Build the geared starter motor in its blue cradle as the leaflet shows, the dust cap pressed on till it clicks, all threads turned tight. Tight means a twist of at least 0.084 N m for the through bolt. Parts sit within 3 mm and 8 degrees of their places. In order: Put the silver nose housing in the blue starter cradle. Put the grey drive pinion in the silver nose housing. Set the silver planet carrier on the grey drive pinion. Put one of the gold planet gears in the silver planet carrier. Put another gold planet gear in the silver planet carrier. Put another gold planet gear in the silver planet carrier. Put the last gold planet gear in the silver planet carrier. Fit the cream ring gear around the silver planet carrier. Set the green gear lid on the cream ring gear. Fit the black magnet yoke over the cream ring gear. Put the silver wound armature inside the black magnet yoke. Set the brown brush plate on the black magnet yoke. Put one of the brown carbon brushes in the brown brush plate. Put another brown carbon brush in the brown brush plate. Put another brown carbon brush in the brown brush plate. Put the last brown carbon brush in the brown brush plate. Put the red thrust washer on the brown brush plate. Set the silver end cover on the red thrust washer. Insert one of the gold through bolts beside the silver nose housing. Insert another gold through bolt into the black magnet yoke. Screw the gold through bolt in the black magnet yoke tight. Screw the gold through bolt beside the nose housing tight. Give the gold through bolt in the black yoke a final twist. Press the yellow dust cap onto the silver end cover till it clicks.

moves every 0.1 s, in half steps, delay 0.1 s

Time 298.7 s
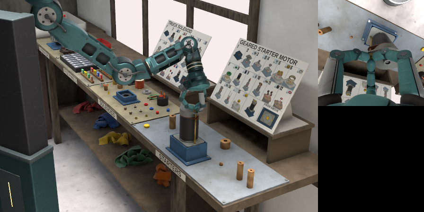C523 R535685662500600501456499590007t500488636i511506637m491505636e467645661

R499498498499384498500
R497502499499382498500
R497504499499390498500
R501512497500432500500m499501501
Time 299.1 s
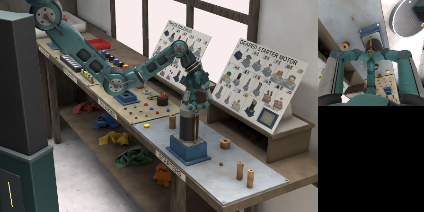C523 R535684661500600500403500524008t500489636i510506637m489507639e460653656

R502518499500484500500m501500498
R500518500500546500500t500499501m502499497
R497514499501594502500m503498497
R498512501501616502500t500497504m503498497
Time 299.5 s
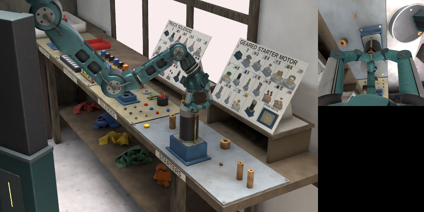C523 R535686661501600500404501528007t500491633i510506636m487507638e458655654

R500512500499622503500t500496504m504498497
R500512500499622503500t500496505
R500510500498606501500t500495506m504498498
R502500499498524501500t500494507
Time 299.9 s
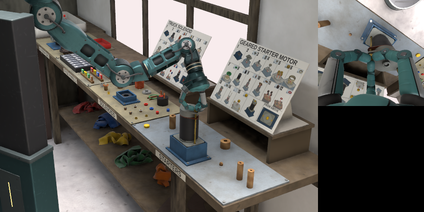C523 R535686662501600501460499592007t500491633i511506636m488507637e466647661

R502490499499432503500
R498492496498392501500t500494506m503498498
R497498495497384499500m501499499
R498500496499382498500t500501499m499501501
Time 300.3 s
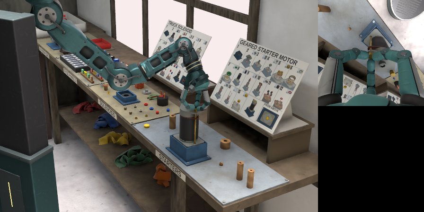C523 R535685662500600500423499563008t500485640i510506637m492505635e463650659

R502502499500390500500t500503497
R502510499500432500500t500504496
R500518500502484499500t500502498
R498516501500546500500
